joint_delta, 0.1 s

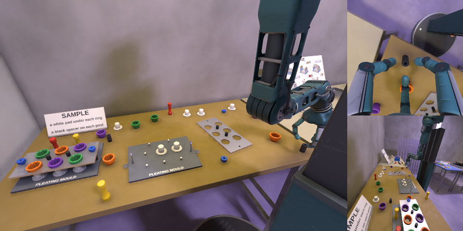R joints 94 -2 97 -13 -57 -159, 34 -353 64, 1 0 -100, 37 93 0, 49, tips 0 -32 152, 28 16 152, -29 16 153. Torso joints 812. Base. Camera -123 413 511, 74 -47 -49, -55 -83 -3

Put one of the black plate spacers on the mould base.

R500499493499507502499t500502500i498499500m502498500 B500500500
